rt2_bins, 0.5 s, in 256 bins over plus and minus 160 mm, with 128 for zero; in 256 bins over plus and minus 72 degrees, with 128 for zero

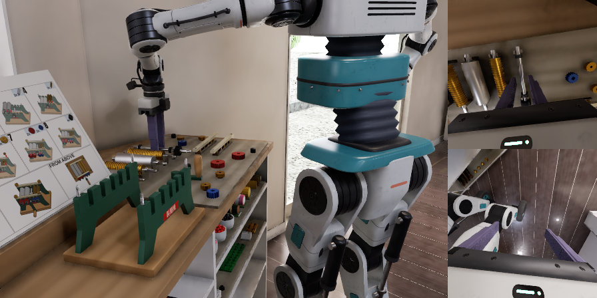R 165 -278 615, -30 14 -94, 4 -99 -16, 128. L 478 389 790, 0 -1 -100, 66 -75 0, 34. Base. Camera -735 851 1175, 82 -48 -30, -51 -86 -2

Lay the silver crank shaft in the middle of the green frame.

0 128 128 128 128 128 128 0 128 128 127 128 128 128 255 128 128 128
